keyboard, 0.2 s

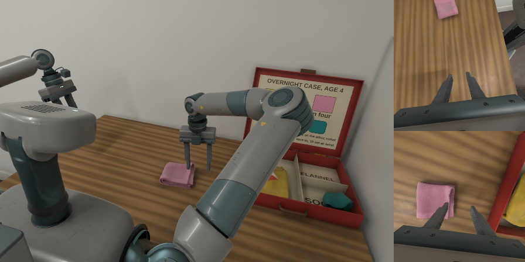R 43 584 788, 8 100 -2, 98 -9 -17, 68. L -457 480 885, 33 94 -10, -27 -1 -96, 42. Base. Camera 651, 3 48 88, 100 -6 0

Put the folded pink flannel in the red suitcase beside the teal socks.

R> a9 r6 w2 z12
